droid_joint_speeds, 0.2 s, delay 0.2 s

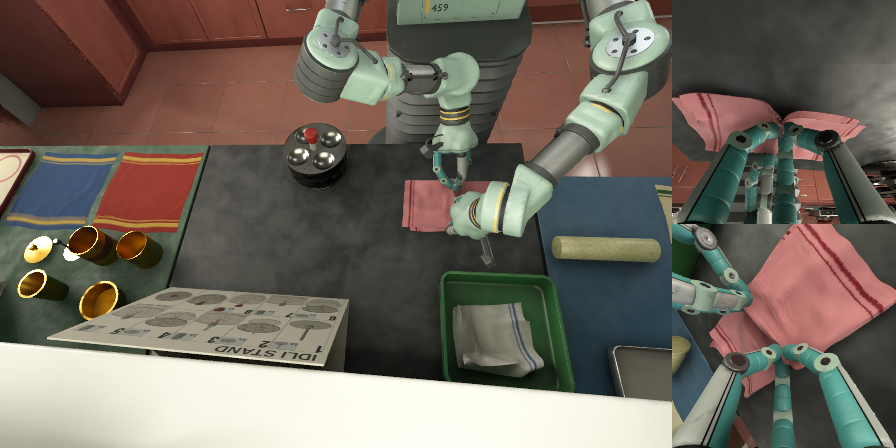R joints 96 10 -117 128 -159 90 86, 427 9 28, 48 13 -87, -83 -24 -50, 1, tips 0 -10 147, 7 2 147, -8 2 147. L joints 93 3 -118 54 -79 98 -33, 524 11 29, -38 -11 -92, 68 -71 -20, 0, tips 0 6 147, 7 -7 148, -7 -2 148. Torso joints 256. Base. Camera 894 -147 751, -43 -14 -89, -9 99 -12

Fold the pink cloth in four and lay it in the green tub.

[0.02, 0.00, 0.03, -0.01, 0.06, 0.01, -0.03, 0.84, 0.000, 0.000, 0.000, 0.000, 0.000, 0.000, 0.000, 0.000, 0.000, 0.00, 0.00, 0.00, -0.01, 0.00, 0.01, -0.01, 0.79, 0.000, -0.006, -0.006, -0.004, 0.002, -0.007, 0.007, 0.002, -0.007, 0.000, 0.000, 0.000, 0.00]
